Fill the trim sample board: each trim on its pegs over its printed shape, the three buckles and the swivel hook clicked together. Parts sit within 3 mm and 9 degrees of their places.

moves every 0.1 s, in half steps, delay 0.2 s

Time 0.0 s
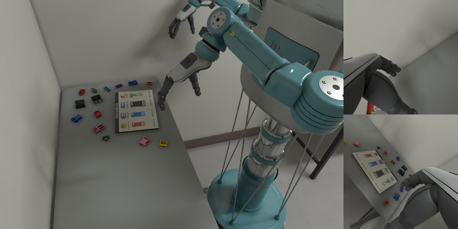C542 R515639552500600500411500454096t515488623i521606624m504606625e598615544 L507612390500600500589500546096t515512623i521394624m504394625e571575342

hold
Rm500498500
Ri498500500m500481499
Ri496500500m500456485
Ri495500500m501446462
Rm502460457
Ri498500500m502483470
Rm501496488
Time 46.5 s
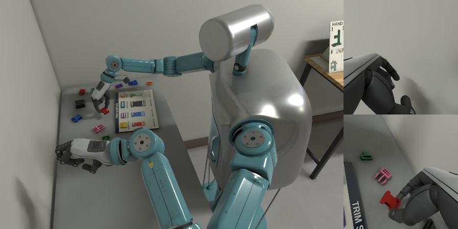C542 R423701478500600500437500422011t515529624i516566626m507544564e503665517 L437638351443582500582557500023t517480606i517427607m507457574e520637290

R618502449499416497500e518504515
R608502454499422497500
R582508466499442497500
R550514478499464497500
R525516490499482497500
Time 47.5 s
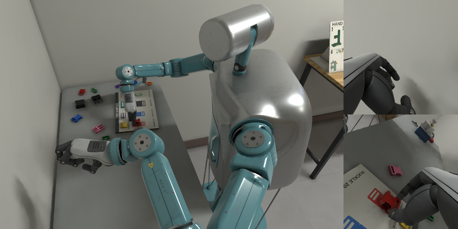C542 R458705463500600500516500401012t515529624i516566626m507545563e510670521 L438638351443582499582557500023t517480606i517427607m507457574e520637290

hold
R499504502500502500500
R499506502500504500500
R499510502
R500510500
R500512500
R500510500t503517495i502483494
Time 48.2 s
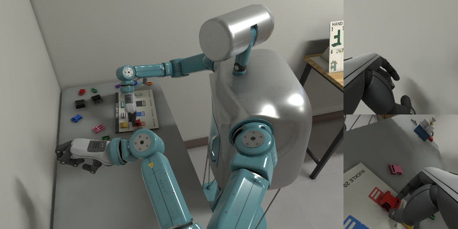C542 R458706464500600500515500401012t515529624i516566626m507545563e511670521 L438638351443582500582557500023t517480606i517427607m507457574e520637290

R500508500
hold
hold
hold
R500498500t501509498i502491498
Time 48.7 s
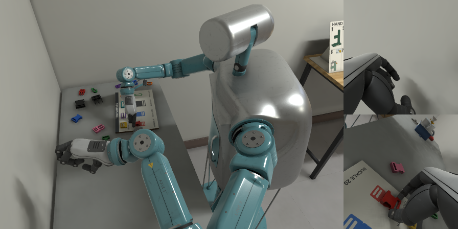C542 R458708464500600500515500401012t516529625i515566625m507545563e511671521 L437638351443582499582557500023t517480606i517427607m507457574e520637290

Rt499500500i500500501
Rt500499500i500501500
R500498500t500498500i500501500
Rt500498500i500501499
R500498500t500498500i500502500
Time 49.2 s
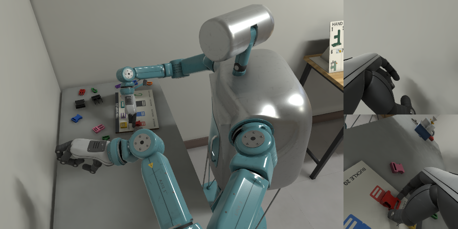C542 R458708464500600500515500401015t515526625i515568626m507545563e511671521 L438638351443582499582557500023t517480606i517427607m507457574e520637290

R500492500t500495500i500505500m500499504
R500484500i500504500m500500506
R499474502500502500500i500502500m500500506
R499468504500504500500m500500506
R496476511500512500500m500499505
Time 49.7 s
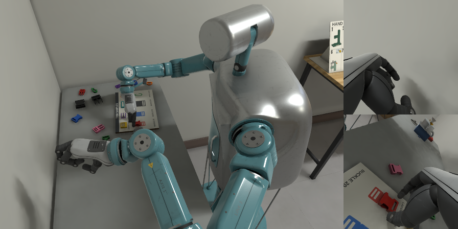C542 R458705464500600500515500401021t515522625i515572625m507544568e511670521 L438638351443582499582557500023t517480606i517427607m507457574e520637290

R493490519500522500500
R489498532500532500500
R485500543500544500500m500500501
R481500555500556500500
R477500564500566500500
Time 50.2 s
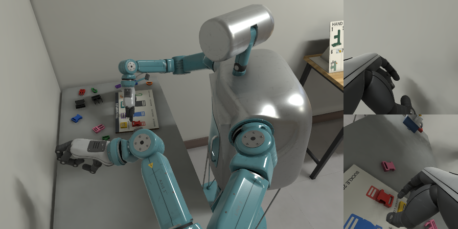C542 R456701470500600500490500400022t515521625i515573625m507543574e515668527 L437638351443582500582557500023t517480606i517427607m507457574e520637290

R474500573500576500500
R472500579500582500500
R470500583500584500500
R470500583500586500500
R470500583502586501500
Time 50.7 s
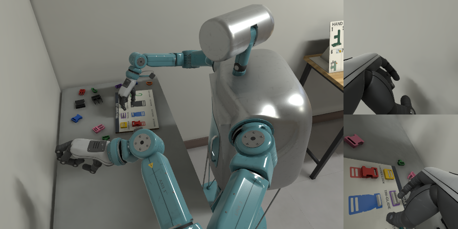C542 R448701490500600500428500430022t515521625i515573625m507543574e528664537 L438638351443582500582557500023t517480606i517427607m507457574e520637290

R470500583502586501500
R469500580499586502500
R469500582499586502500
R470500583500586500500
R471500581500586500500
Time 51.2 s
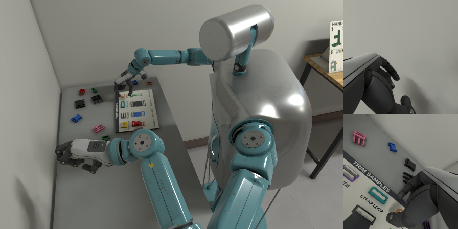C542 R441701510500600500400500494022t515521625i515573625m507543574e532664539 L438638351443582500582557500023t517480606i517427607m507457574e520637290

R471500577502582501500
R473500569503574499500
R479502558501564498500
R483504549501554498500
R487510538501540498500
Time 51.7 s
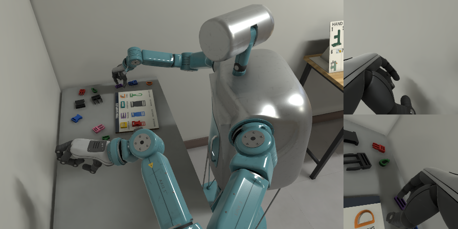C542 R433701532499600500425500566022t515521625i515573625m507543574e522668531 L437638351443582499582557500023t517480606i517427607m507457574e520637290

R489516526502528501500
R493518513502516501500
R498518506500508500500
hold
hold
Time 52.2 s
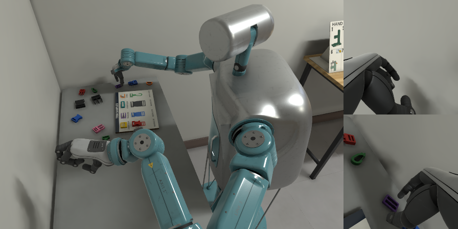C542 R431704538500600500442500582022t515521625i515573625m507543574e517669527 L437638351443582499582557500023t517480606i517427607m507457574e520637290

R500500500
hold
Rt500504500i500497500
Rt500506500i500495500
Rt500506500i500495500
Rt500506500i500494500
Rt500505500i500494500
